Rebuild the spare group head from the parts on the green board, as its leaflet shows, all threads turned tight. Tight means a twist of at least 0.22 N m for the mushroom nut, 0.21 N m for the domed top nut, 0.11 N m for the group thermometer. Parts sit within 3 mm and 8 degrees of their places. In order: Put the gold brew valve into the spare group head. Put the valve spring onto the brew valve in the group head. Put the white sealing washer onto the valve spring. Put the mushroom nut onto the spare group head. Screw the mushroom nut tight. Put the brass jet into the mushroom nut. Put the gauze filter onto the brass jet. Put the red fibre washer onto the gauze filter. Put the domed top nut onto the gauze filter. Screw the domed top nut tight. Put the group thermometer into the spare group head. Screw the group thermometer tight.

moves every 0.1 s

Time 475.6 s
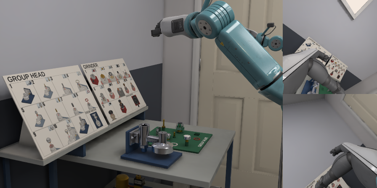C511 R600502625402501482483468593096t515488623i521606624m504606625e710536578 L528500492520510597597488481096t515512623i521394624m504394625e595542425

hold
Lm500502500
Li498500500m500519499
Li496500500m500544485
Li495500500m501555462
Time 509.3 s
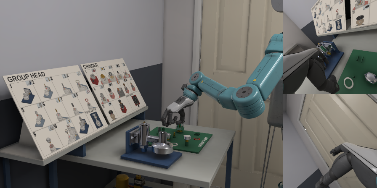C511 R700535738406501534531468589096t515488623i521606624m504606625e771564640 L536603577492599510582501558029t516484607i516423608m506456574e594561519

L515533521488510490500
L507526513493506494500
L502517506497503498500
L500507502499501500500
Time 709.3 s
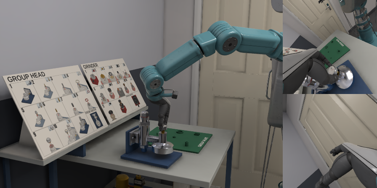C511 R700535738406501534531468589096t515488623i521606624m504606625e771564640 L523591545500600500466500406020t516478624i515429626m506456563e571508527

Lt499504500m500500506
L500500500500496500500t499502500m500500506
L500500500500490500500m500500506
L500500499500481500500m500500505
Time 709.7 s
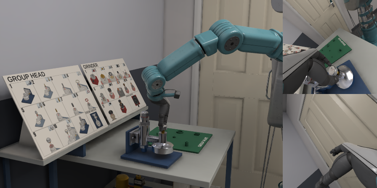C511 R700535738406501534531468589096t515488623i521606624m504606625e771564640 L523591545500600500475500403025t515481624i515425626m506456571e572507525

L500500500500470500500m500500502
L500500501500462500500m500500502
L500500501501459500500
L499500501501457500500
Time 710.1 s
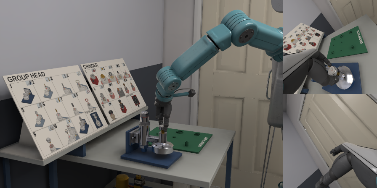C511 R700535737406501534531468589096t515488623i521606624m504606625e771564640 L523591545500600500530500405025t515481624i515425626m506457573e580499515

L499499500500452501500m500500501
L499499499499447500500
L500500498499445500500
L500501498499445500500
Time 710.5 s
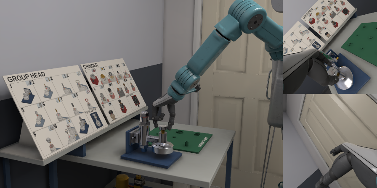C511 R700535738406501534531468589096t515488623i521606624m504606625e771564640 L523591545500600500588500453025t515481624i515425626m506457574e586489514

L500501499500445500500
L500500499500445501500
L500500499499445500500
L500500499499446500500
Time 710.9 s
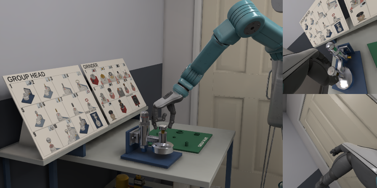C511 R700535737406501534531468589096t515488623i521606624m504606625e771564640 L523591545500600501595500531025t515481624i515425626m506457574e585492513

L500500499499451500500e487536500
L500500497499456500500e483523512
L500500496499458499500e478501528
L500499500499460500500
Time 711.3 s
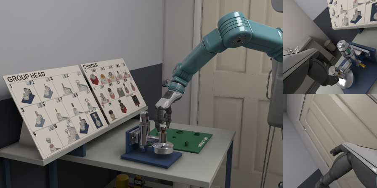C511 R700535737406501534531468589096t515488623i521606624m504606625e771564640 L523591544500600500556500583025t515481624i515425626m506457574e578501518

L499499503499464500500t499496500i500506500
L500500502500474500500t499495500i500507500
L500500501500485500500t500495500i500508500
Lt500495500i500508499
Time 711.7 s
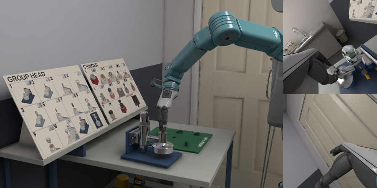C511 R700535737406501534531468589096t515488623i521606624m504606625e771564640 L523591545500600500526500597017t515476624i515431626m506457574e572500529

Lt500496500i500502499
L500500500t500499500i500506499
L500500500500502500500t501483495i503521494m500500498
Lt503469488i506535486m500500497
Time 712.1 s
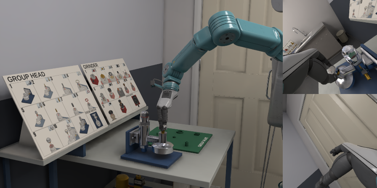C511 R700535737406501534531468589096t515488623i521606624m504606625e771564640 L523591545500600500527500596014t515474624i515433626m506457573e572500529

Lt505461482i508541479m500500497
L500499501500501500500m500500497
L499499500500504500500i508541479m500500497
L499499500501510500500t504462483m500500497
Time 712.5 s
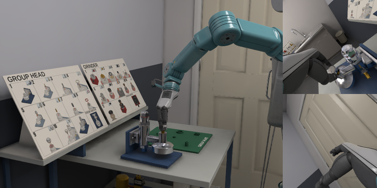C511 R700535737406501534531468589096t515488623i521606624m504606625e771564640 L523591545500600499532500595013t515473624i515434626m507457569e572500528

L500499500501518500500m500500497
L500499499500530500500
L499499499500539500500m500500497
L500499500500540500500e525508464
